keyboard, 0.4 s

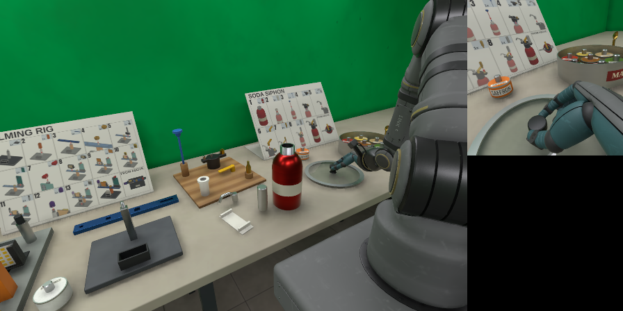R 327 381 709, -64 63 44, 57 0 82, 11, tips 13 23 104, 13 55 105, 6 36 60. Base. Camera 415, -3 40 92, 100 8 0

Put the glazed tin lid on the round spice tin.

> d1 r23 w1 e1 x11 thumb -1 1 -1 middle 0 0 -4
